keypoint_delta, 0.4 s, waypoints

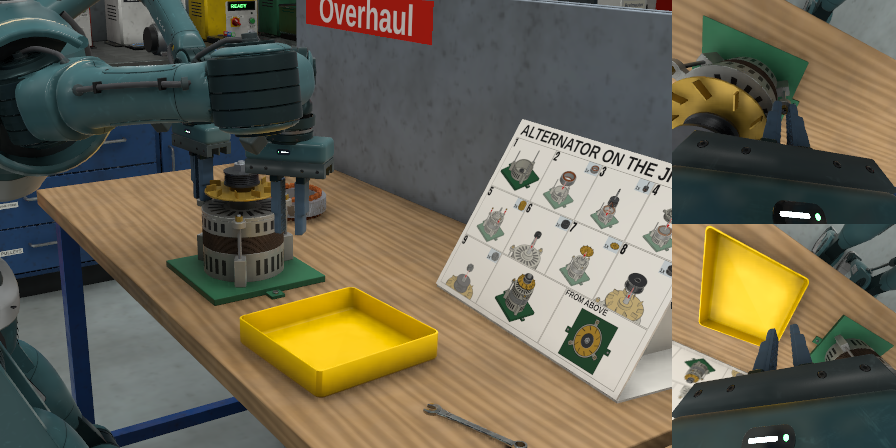R -60 379 1154, 0 100 -1, -96 0 28, 18. L -220 414 1433, 0 100 0, -64 0 77, 9. Base. Camera 547, 0 31 95, 100 -1 0

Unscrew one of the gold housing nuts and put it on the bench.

R459482547496500493501500507 L501501501497500478500500523 B500500500
